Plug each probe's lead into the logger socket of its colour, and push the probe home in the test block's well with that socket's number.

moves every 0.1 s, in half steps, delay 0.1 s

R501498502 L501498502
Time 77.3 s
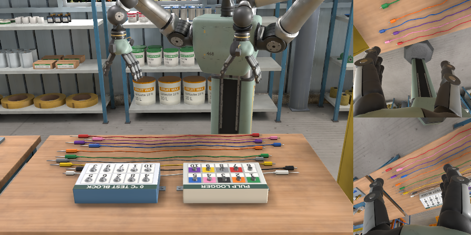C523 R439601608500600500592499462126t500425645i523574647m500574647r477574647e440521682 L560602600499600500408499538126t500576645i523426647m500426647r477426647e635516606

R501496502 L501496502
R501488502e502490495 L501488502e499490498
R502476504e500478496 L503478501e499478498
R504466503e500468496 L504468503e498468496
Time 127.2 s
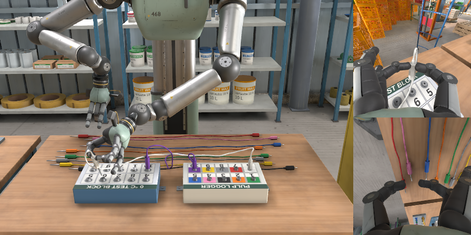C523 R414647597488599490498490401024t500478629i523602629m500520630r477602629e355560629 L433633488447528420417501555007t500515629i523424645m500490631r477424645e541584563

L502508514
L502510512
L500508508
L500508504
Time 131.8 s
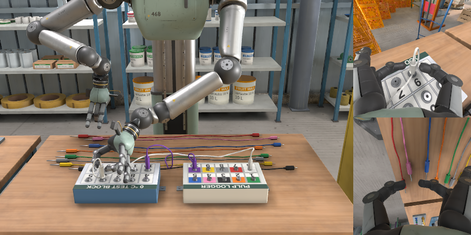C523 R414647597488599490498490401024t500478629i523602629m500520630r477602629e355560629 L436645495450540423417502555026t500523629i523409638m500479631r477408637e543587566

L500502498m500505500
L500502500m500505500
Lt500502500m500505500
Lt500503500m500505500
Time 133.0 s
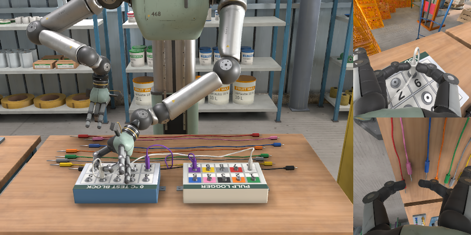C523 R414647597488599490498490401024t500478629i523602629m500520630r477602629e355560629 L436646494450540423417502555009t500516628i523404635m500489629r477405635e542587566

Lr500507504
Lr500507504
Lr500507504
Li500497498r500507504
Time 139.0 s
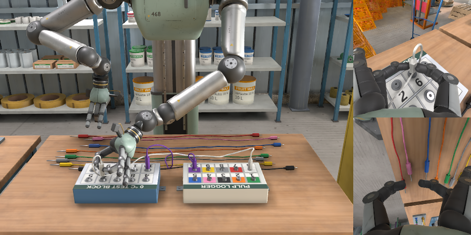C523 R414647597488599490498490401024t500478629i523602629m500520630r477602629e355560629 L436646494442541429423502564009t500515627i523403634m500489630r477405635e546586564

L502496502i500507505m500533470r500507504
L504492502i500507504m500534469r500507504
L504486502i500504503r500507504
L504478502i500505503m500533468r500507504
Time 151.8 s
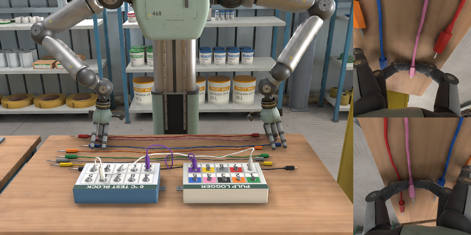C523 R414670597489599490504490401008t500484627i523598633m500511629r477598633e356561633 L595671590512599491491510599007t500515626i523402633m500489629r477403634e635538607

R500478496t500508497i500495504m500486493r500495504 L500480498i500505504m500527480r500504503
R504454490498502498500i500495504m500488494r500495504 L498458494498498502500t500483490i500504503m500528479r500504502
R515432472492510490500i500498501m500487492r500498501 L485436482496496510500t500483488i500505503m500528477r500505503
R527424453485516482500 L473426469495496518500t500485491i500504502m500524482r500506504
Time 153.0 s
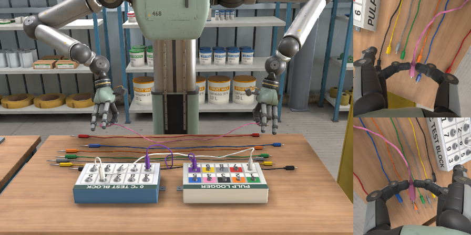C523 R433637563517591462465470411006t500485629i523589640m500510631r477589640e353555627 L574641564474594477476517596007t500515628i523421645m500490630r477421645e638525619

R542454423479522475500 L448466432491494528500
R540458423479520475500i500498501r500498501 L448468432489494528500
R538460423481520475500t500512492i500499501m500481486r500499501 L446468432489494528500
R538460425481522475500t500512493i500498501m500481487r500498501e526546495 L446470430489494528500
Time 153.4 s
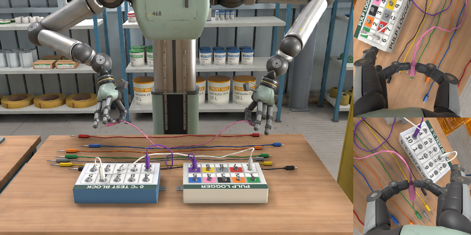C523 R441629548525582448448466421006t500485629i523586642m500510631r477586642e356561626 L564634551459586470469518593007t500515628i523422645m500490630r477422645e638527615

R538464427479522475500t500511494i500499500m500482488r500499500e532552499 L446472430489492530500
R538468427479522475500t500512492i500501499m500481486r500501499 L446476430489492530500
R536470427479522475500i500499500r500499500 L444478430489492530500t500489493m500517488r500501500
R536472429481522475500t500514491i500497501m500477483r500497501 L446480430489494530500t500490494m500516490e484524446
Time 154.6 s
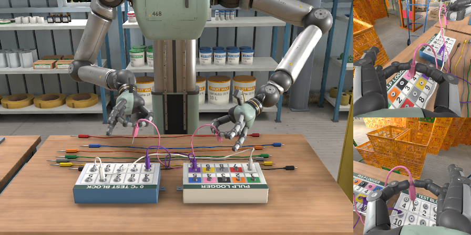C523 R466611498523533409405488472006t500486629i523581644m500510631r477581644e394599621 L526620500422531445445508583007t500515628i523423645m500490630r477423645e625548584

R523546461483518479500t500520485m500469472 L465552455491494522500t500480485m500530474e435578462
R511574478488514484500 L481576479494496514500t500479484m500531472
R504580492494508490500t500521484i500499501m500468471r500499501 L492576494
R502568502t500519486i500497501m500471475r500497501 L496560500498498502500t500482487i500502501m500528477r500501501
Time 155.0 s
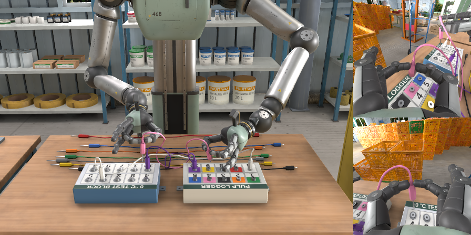C523 R470623489515520403401499484006t500486629i523581643m500510631r477581643e411606619 L519632491421516441441503581007t500515628i523422645m500490630r477423645e612564576

R498550504t500516489i500494503m500475480r500494503e508500494 L498542502t500485489i500504502m500524482r500505502
R498532504t500512492i500494503m500479485r500494503 L498528504t500488492i500505502m500520487r500506502
R498514500t500511493i500497501m500481487r500497501 L498514502t500491494i500502501m500516490r500503501
Ri500499500r500499500 Li500500499r500499499
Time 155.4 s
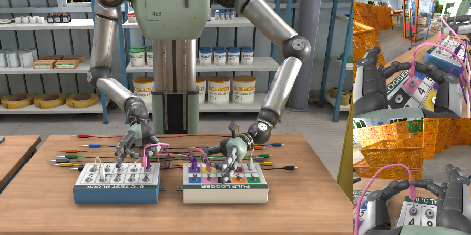C523 R470632490515520403401500485006t500486629i523576646m500510631r477576646e414606619 L519641491421515441441504580007t500515628i523426647m500490631r477427647e606572577

Ri500502499r500502499 Li500498499r500497499
hold
Li500497499r500497499
hold
R498500504496500500500
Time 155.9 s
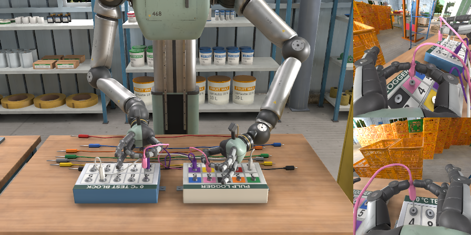C523 R470633489515520403401500485006t500486629i523577645m500510631r477577645e414606619 L519641491421515441441504580007t500515628i523424646m500490631r477424646e605572577

R500502504488500498500
R502504504484500497500
R502504504484500497500
R500504504488500498500
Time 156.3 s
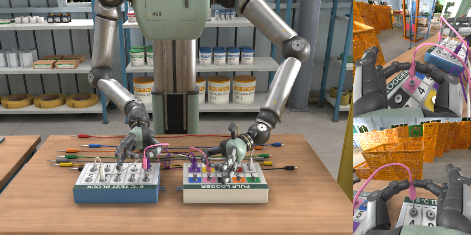C523 R470633490515513402401500485006t500486629i523577645m500510631r477577645e415607620 L519641491421515441441504580007t500515628i523423646m500490631r477424646e605572577

R500502504490500498500
hold
hold
hold
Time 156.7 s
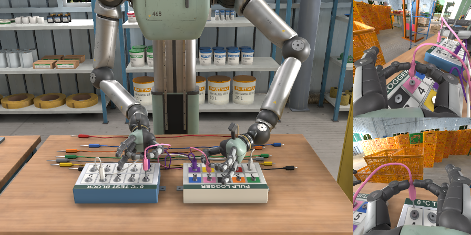C523 R470634490515506401401500485006t500486629i523577645m500510631r477577645e417607620 L519641491421515441441504580007t500515628i523423646m500490631r477424646e605572577

hold
R498498502498500500500
R498500502 L500500504
R500506500 L500504508
R500508500 L502508508
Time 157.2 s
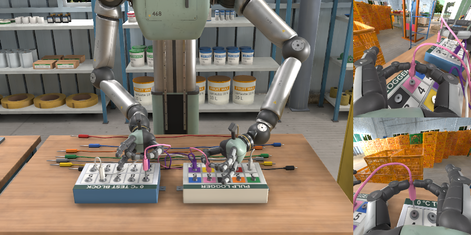C523 R470634490515505401401499485006t500486629i523577645m500510631r477577645e417607620 L519641491421515441441504580007t500515628i523423646m500490631r477424646e605572577

R498508502 L500510506
R498508502 L498508502
R498508502 L496506500
R498508500 L494504500
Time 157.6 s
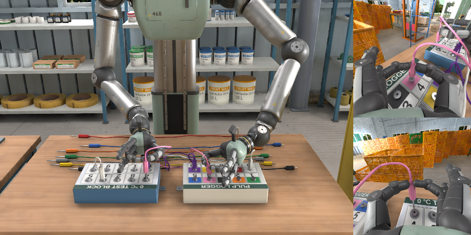C523 R471636490515505401401499485006t500486629i523577645m500510631r477577645e418607619 L520644492421515441441504580007t500515628i523423646m500490631r477423646e604574577

R498512500t500513492i500501500m500479486r500501500 L494506500
R498518506t500516490m500476482 L496506500
R496520514t500518488m500473478 L502506502
R495522520508500502500t500520486m500470475 L506506504500500496500
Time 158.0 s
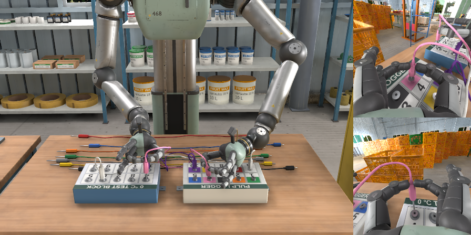C523 R471636489515503401401500485006t500486629i523578645m500510632r477578645e419607619 L519645492421515441441504580007t500515628i523423646m500490631r477423646e603575577

R493524522518500505500t500522483m500467470 L508506506500500490500
R493524524526498507500t500524481m500465466 L512506506500498486500t500488492m500519487r500499500
R493526524528498507500 L514508504499498484500t500486490m500522484e516478491
R493526522522500507500 L512508504500500486500t500483488m500525480
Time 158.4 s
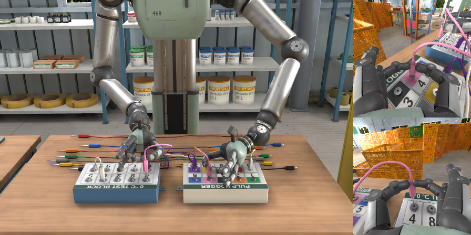C523 R470636493515515402401499485006t500486629i523578645m500510632r477578645e416607621 L520646493422520440440508580008t500515628i523423646m500490631r477423645e604573577

R496526514514500506500 Lt500481486m500528477
Lt500479484m500530474
R498526506 Lt500478482m500531472
Re494498498
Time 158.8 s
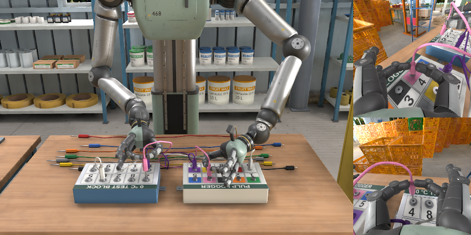C523 R469636494515521403401498485006t500486630i523578645m500511632r477578645e414607623 L521646493423522440441511580008t500515629i523423646m500490631r477422645e606571576

hold
hold
hold
hold
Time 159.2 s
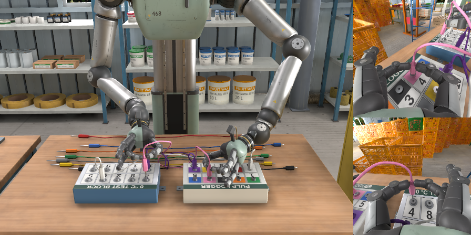C523 R469636494515521403401499485006t500486630i523578645m500511632r477578645e414606622 L521646493423523440441511580007t500516629i523423646m500490631r477422645e606571576

L508504502
hold
hold
hold
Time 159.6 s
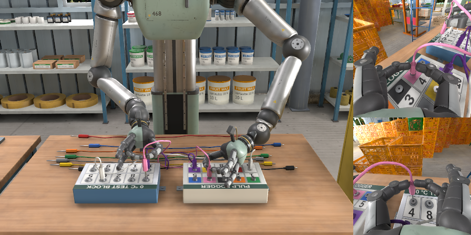C523 R469636494515521403401499485006t500486630i523578645m500511632r477578645e414606622 L521646493423523440441511580007t500516630i523423646m500491631r477422645e605571576

hold
hold
Lt500478480m500530474
hold
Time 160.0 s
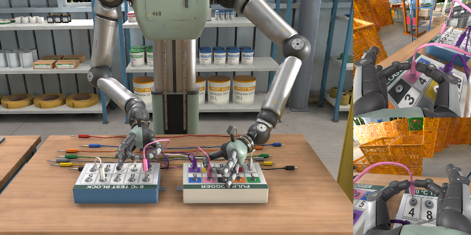C523 R469636494515521403401499485006t500486630i523578645m500511632r477578645e414606622 L521647493423523440441511580007t500516630i523423646m500491631r477422645e605571576

hold
hold
hold
hold
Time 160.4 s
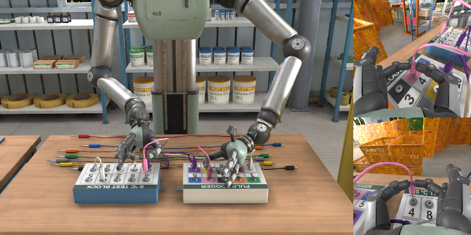C523 R469636494515521403401499485006t500486630i523578645m500511632r477578645e414606622 L521647493423523440441511580007t500516630i523423646m500490631r477422645e605571576

hold
hold
hold
hold
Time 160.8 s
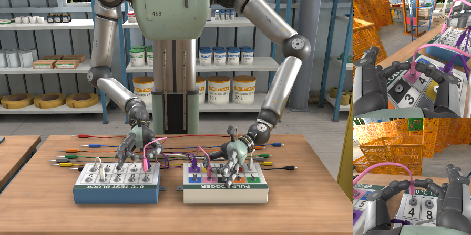C523 R469636494515521403401499485006t500486630i523578645m500511632r477578645e414606622 L521647493423523440441511580007t500515629i523423646m500490631r477422645e605571576

hold
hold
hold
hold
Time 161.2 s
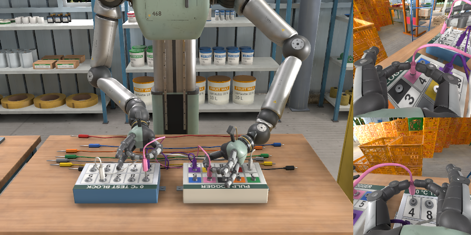C523 R469636494515521403401499485006t500486630i523578645m500511632r477578645e414606622 L521647493423523440441511580007t500515629i523423646m500490631r477422645e606571576

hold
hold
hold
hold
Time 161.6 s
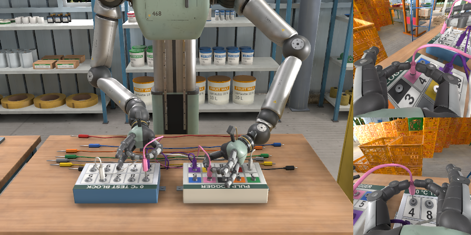C523 R469636494515521403401499485006t500486630i523578645m500511632r477578645e414606622 L521647493423523440441511580007t500515629i523423646m500490631r477422645e606571576

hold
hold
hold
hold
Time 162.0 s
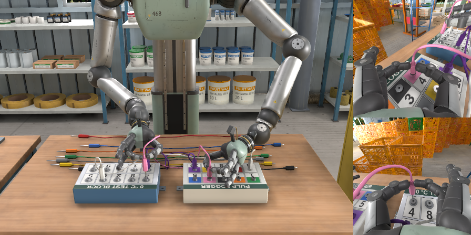C523 R469636494515521403401499485006t500486630i523578645m500511632r477578645e414606622 L521647493423523440441511580007t500515629i523423646m500490631r477422645e606571576

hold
R498516506
R498504506
R498494506
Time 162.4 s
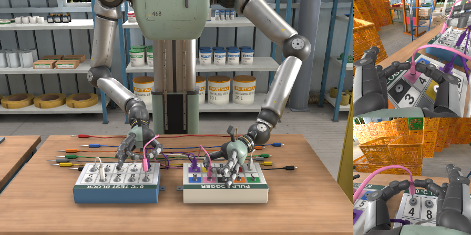C523 R469636494515522404401498485006t500486630i523578645m500511632r477578645e413606622 L521647493423523440441511580007t500515629i523423646m500490631r477422645e606571576

R500488506
Rt500519486m500472474
R500492502
hold
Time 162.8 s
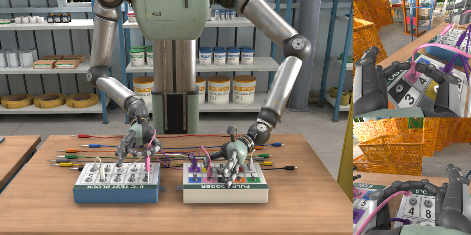C523 R469635495515524404401498484000t500492626i523578645m500503628r477578645e413606623 L521647493423523440441511580007t500515629i523423646m500490631r477422645e606571576

Rt500519485m500470472 Lt500478480m500531474
hold
L500498502500500500500
Rt500520485
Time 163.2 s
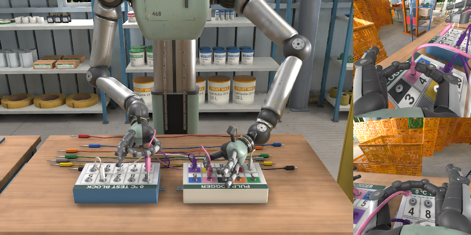C523 R469634495515524404401498484000t500492627i523578645m500503628r477578645e413606623 L521647493423523440441510580007t500515629i523423646m500490632r477422645e606571576

hold
hold
hold
Rt500520484
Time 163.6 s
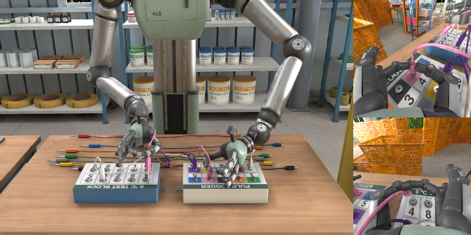C523 R469634495515524404401498484000t500493627i523578645m500503629r477578645e413606623 L521647493423523440441510580007t500515629i523423646m500490632r477422645e606571576

hold
Rm500469471
hold
hold
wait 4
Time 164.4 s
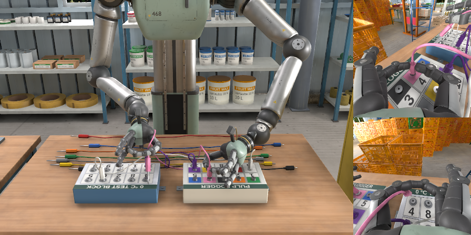C523 R469635495515524404401498484000t500493627i523578645m500503629r477578645e413606623 L521647493423523440441510580007t500515628i523423646m500490632r477422645e606571576

hold
Lm500532472
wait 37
Lt500479482m500532471
hold
hold
hold
hold
hold
hold
hold
hold
hold
hold
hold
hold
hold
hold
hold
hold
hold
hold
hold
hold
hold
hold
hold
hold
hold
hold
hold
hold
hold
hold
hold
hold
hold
Lm500532470
hold
hold
hold
hold
hold
hold
hold
hold
hold
hold
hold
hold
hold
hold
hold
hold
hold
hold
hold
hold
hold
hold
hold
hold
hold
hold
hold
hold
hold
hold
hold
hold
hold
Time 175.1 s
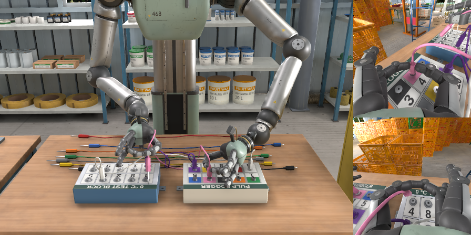C523 R469635495515524404401498484000t500493627i523578645m500503629r477578645e413606623 L521647493423523440441510580007t500515628i523423646m500490632r477422645e606571576

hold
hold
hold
Lt500479483m500532469
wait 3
L504502502
L506506502
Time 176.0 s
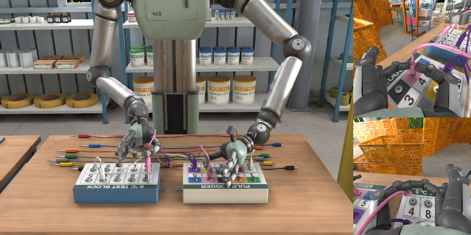C523 R469635495515524404401498484000t500493627i523578645m500503629r477578645e413606623 L521647493423523440441510580007t500515629i523423646m500490632r477422645e606571576

L506512502
L506518504
L508522504
L508526504
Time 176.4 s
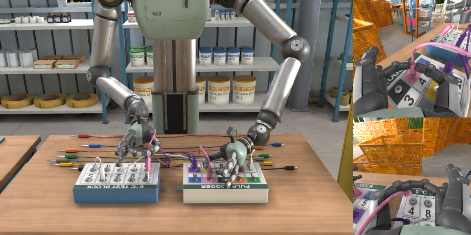C523 R469634495515523404401498484000t500493627i523578645m500503629r477578645e413606623 L521647493423522440441510580007t500515628i523423646m500490632r477422645e605572576

L508528504
L508524506
hold
hold
